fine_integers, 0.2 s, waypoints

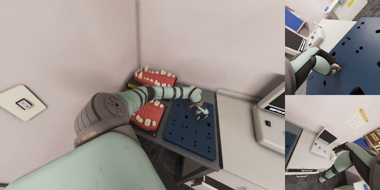R 429 -173 624, 0 0 -100, 100 0 0, 81, tips 13 -10 103, 18 89 104, 3 90 105. L 558 195 35, 0 1 -100, -54 84 0, 7, tips 13 -28 104, 21 -46 106, 6 -50 105. Base. Head 58 44. Camera 37 71 608, 38 62 -69, 85 -52 0
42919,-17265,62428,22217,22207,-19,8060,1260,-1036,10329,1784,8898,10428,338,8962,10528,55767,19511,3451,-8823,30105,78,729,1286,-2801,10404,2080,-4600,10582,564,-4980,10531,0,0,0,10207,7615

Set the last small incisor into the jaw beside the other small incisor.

42903,-17303,62430,22209,22198,-13,8060,1258,-1031,10331,1785,8896,10429,337,8960,10529,54653,20755,5387,-7636,30436,78,0,1358,-3634,10178,1968,-4162,10439,466,-4585,10304,12,0,-2,10201,7613
